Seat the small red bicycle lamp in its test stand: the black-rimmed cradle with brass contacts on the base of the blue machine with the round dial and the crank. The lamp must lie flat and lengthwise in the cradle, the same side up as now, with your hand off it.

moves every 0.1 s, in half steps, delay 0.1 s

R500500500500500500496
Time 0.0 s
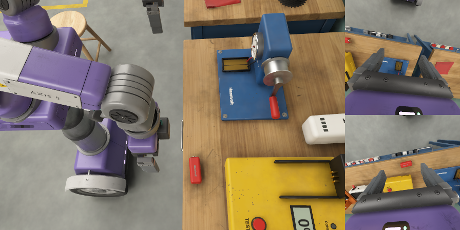C563 R478640299500600500502500600094e406564310 L478637396500600500502500600094e412561428

R503504501499502498500 L501500506
R507508505498508497491 L499500514
R512516509494516494500 L501500530
R520528514490524490487 L500500546
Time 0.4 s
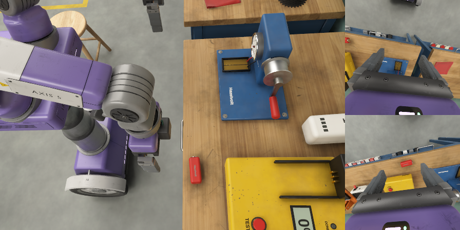C563 R479641299502600499506501600087e406564311 L477637398500600500502500600094e411561429

R523534517486530487500 L501500559
R526536518485532486495 L503500570
R525536516485532486500 L502500577
R525538516487532485496 L502500581
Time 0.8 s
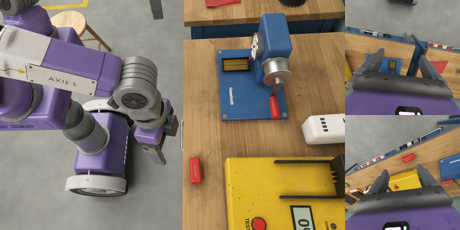C563 R484648303510599487529510595076e408564315 L478637412500600500502500600094e409560434

R526536518487534485500 L501500580
R524536518487534485495 L502500577
R523536517485534486500 L503500570
R525536516485534486496 L502500561
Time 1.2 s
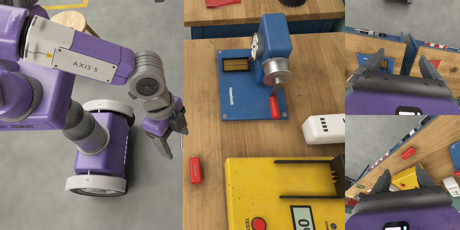C563 R489657307516595474553514584067e413565323 L478637429500600500502500600094e407560441

R525536516487532485500 L501500547
R522536515487532485495 L502500531
R520536512485534486500 L500500516
R519538510485534486496
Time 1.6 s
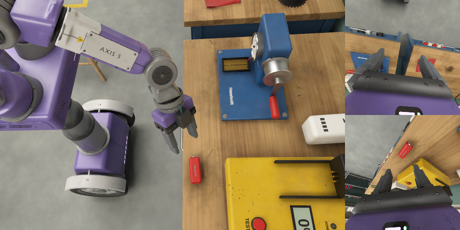C563 R494665310518590459574515566058e420570335 L478637438500600500502500600094e406560445

R517540506487532485500
R515540503487532485500 L500500500
R512540498485534486500
R510542497485534486500
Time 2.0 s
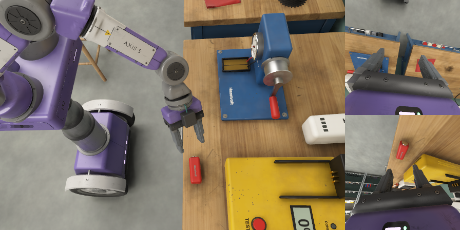C563 R498673311515583446589512544054e428580348 L478637439500600500502500600094e406560445

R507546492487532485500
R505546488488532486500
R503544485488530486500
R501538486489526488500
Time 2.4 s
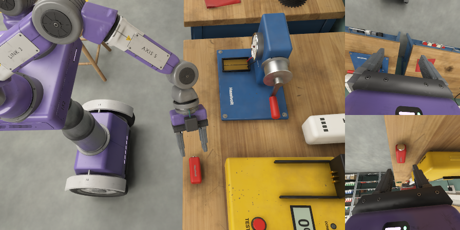C563 R500683309509575435598505519054e434593357 L478637439500600500502500600094e406560445

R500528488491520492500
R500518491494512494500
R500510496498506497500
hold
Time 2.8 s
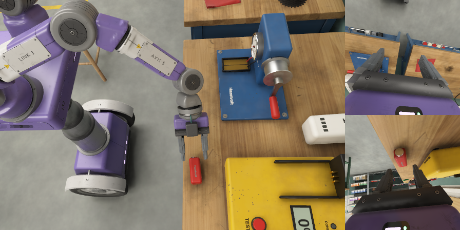C563 R500689307504571429600500506054e437603360 L478637439500600500502500600094e406560445

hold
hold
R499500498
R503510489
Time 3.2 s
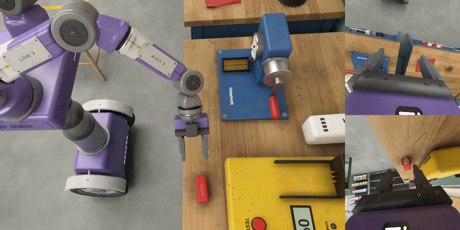C563 R500689307504571429600500505054e437604360 L478637439500600500502500600094e406560445

R506524478
R504540475
R502546478
R501534486
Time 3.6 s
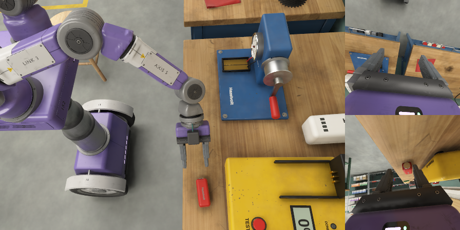C563 R500695302504571429600500505054e439608357 L478637439500600500502500600094e406560445

R501518493
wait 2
R500500500
hold
R500496500
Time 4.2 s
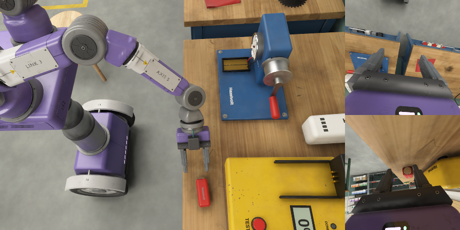C563 R500699301504571429600500505054e440612356 L478637439500600500502500600094e406560445

R500484500
R501468497
R508450477500498500500
R516448454500496500500
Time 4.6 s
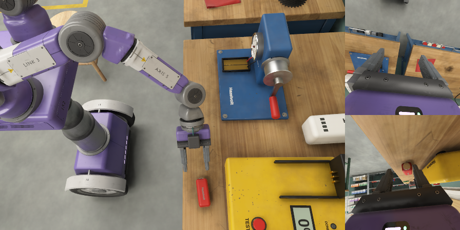C563 R501694300504571429600500506054e440609356 L478637439500600500502500600094e406560445

R519484441500496500500
R518528442500496500500
R513548458
R507544475
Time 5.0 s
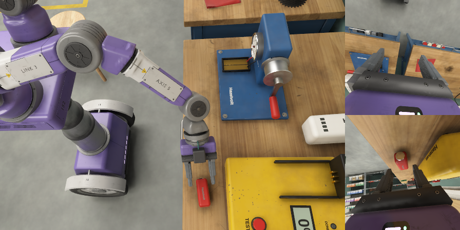C563 R505693288506571430600500508054e441609349 L478637439500600500502500600094e406560445

R500530488
R499516494500500500500
hold
hold
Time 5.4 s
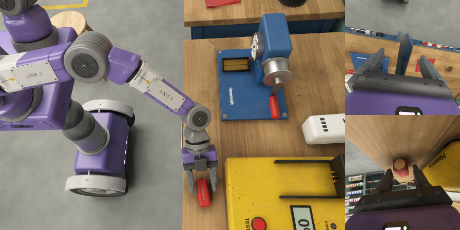C563 R505699285506571430600500509054e443615346 L478637439500600500502500600094e406560445

hold
R500500500500500500460
R500500500500500500460
R500500500500500500460
hold
R500500500500500500460
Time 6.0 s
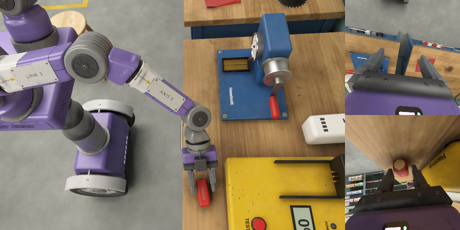C563 R505699286506571430600500509042e443615346 L478637439500600500502500600094e406560445

R500500500500500500490
R500500500500500500490
R500500500500500500490
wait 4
R500486500
R500468504500498500500
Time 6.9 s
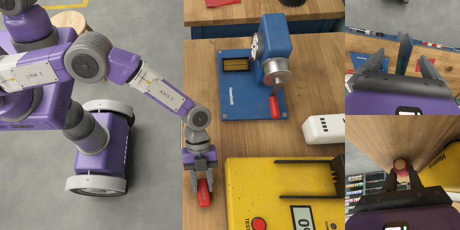C563 R505699286506571430600500509033e443615346 L478637439500600500502500600094e406560445

R501448522500492500500
R500440546500484500500
R504458576500474500500
R507484597498466501500
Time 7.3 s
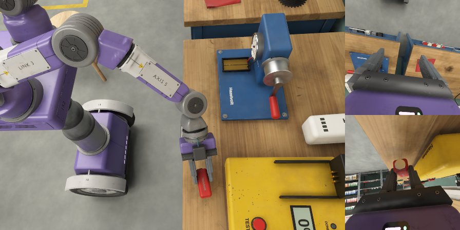C563 R505688293513571431598500518033e440605350 L478637439500600500502500600094e406560445

R512496606498462501500
R516498606500462500500e472476557
R519498604500464500500e475482546
R521498603500464500500
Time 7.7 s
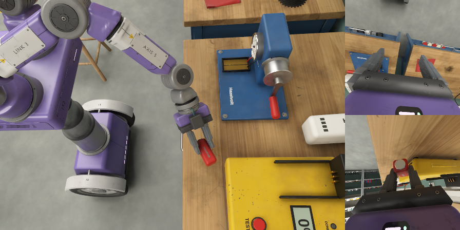C563 R508687316532571437589500545033e434598364 L478637439500600500502500600094e406560445

R526500603500462500500
R529500601500462500500
R534502600500462500500
R537502598500462500500
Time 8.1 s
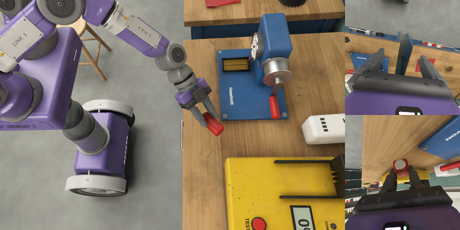C563 R514687338548571448573500568033e429597374 L478637439500600500502500600094e406560445

R538502600500462500500
R540500599502462499500
R540502599502462499500
R539502597500462500500
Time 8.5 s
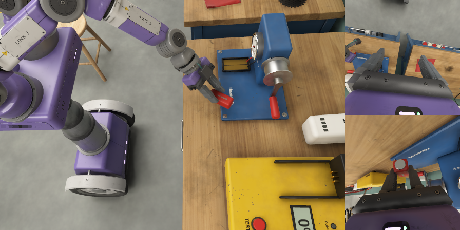C563 R522687360561571464551500586033e428599378 L478637439500600500502500600094e406560445

R540502599500462500500
R540504599500462500500
R541506596500462500500
R540508592502464499500
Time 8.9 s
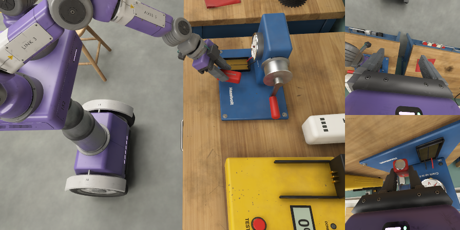C563 R531688382568571483524501597033e430604377 L478637439500600500502500600094e406560445

R535508574502470499500
R526506554500478500500
R515502531500486500500
R507500512
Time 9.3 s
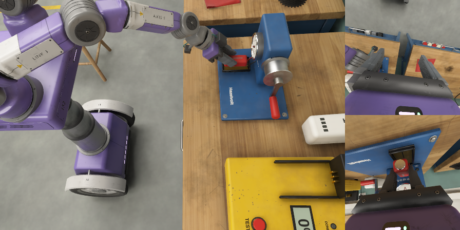C563 R537690397570571497504500600033e435613373 L478637439500600500502500600094e406560445

R502500503502498499500
R501500502
hold
hold
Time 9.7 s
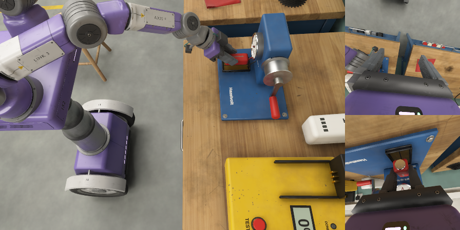C563 R538690398571571499502500600033e435614372 L478637439500600500502500600094e406560445

R503508501
R504516503
R503522501
R503522501
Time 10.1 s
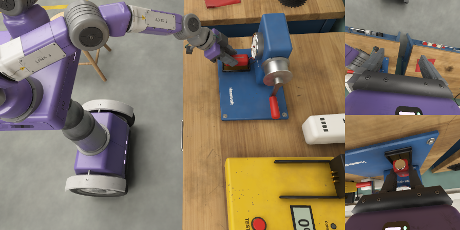C563 R538692398571571499502500600033e436616372 L478637439500600500502500600094e406560445

R500516500
R500510500
hold
hold
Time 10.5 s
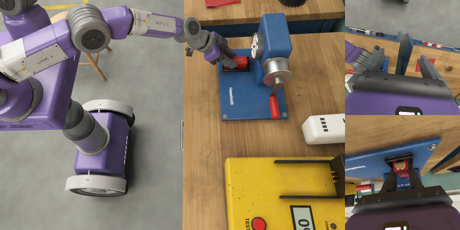C563 R538695398571571499502500600033e436619373 L478637439500600500502500600094e406560445

hold
R502502499500500500524
hold
hold
hold
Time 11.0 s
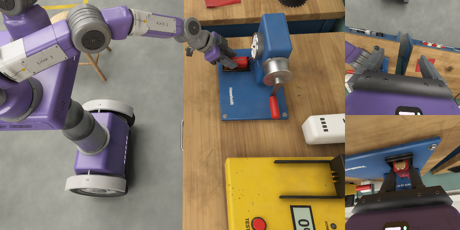C563 R538695398570571499502500600044e436619372 L478637439500600500502500600094e406560445

hold
hold
R498492501
R494482501
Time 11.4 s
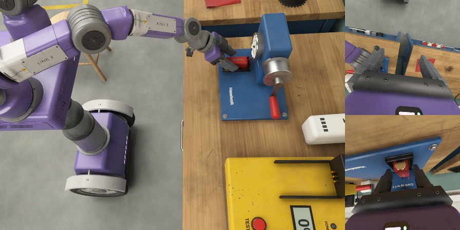C563 R538695398570571499502500600057e436620372 L478637439500600500502500600094e406560445

R480464502
R464446502
R446436503
R432438502e447402528
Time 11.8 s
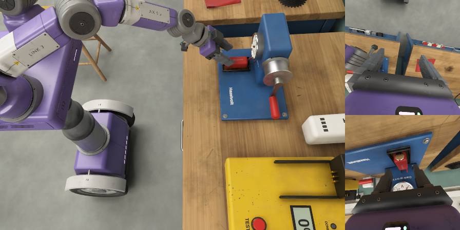C563 R533686399571571499502499600057e433609375 L478637439500600500502500600094e406560445

R429446501e444414527
R438456500
R457468501
R475482500
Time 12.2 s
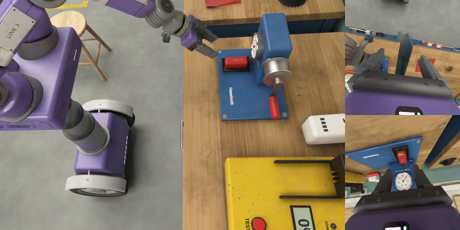C563 R519675399571571499502499600057e421590381 L478637439500600500502500600094e406560445

R490492499
hold
hold
hold
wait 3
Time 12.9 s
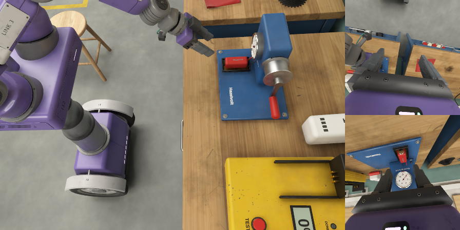C563 R517673399571571499502500600057e418587382 L478637439500600500502500600094e406560445

hold
hold
hold
hold
R498500501
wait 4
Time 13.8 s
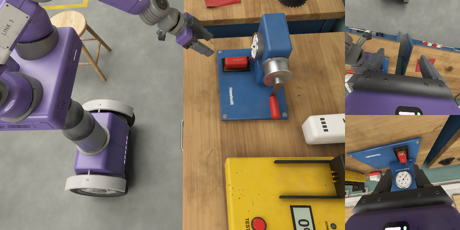C563 R516673399571571499502500600057e418587382 L478637439500600500502500600094e406560445

done
